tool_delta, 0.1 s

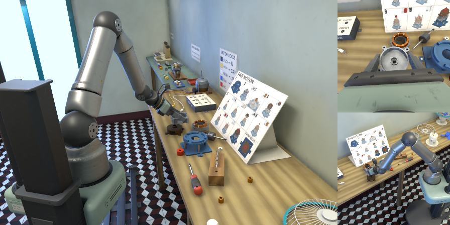R 21 522 1235, 74 64 20, 26 0 -97, 78. Base. Camera 610, -2 38 93, 100 7 0

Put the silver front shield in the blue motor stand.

R508549499502500498494 B500500500
